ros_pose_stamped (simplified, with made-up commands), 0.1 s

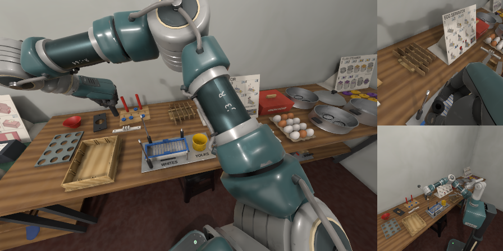R 596 -34 358, 35 -3 -94, -2 -100 3, 6, tips 16 31 124, 16 59 126, 7 45 63, -10 43 56, -22 42 51. Base. Head -35 45. Camera 122 -49 625, 58 -40 -71, -57 -82 0
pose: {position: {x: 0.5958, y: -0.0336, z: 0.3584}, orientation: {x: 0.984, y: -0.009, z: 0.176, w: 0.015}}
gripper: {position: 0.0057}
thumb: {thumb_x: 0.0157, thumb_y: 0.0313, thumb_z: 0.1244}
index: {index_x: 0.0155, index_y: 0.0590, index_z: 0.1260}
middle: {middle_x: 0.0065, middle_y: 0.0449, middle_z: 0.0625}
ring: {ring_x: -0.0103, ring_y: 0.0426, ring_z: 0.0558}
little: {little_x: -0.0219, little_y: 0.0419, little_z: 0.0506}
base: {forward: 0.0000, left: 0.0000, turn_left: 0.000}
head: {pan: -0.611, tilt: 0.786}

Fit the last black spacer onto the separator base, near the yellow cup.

pose: {position: {x: 0.5953, y: -0.0335, z: 0.3588}, orientation: {x: 0.984, y: -0.009, z: 0.176, w: 0.015}}
gripper: {position: 0.0000}
thumb: {thumb_x: 0.0171, thumb_y: 0.0493, thumb_z: 0.1184}
index: {index_x: 0.0186, index_y: 0.0401, index_z: 0.1190}
ring: {ring_x: -0.0105, ring_y: 0.0429, ring_z: 0.0557}
little: {little_x: -0.0215, little_y: 0.0419, little_z: 0.0505}
base: {forward: -0.0479, left: -0.0365, turn_left: -0.035}
